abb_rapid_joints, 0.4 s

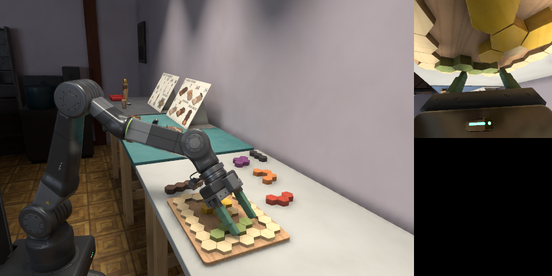R joints 16 29 73 -28 42 42, 648 -303 857, 49 -47 -73, 69 73 0, 76. Torso joints 136. Camera 470 -857 1245, 14 95 -29, 99 -14 3
MoveAbsJ [16.2,29.1,72.8,-27.7,42.0,42.1], vmax, fine, tool0;
g_MoveTo 75.9;
Set_torso [136.0];

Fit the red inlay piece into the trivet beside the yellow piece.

MoveAbsJ [16.0,28.7,70.5,-26.5,44.6,40.5], vmax, fine, tool0;
g_MoveTo 47.9;
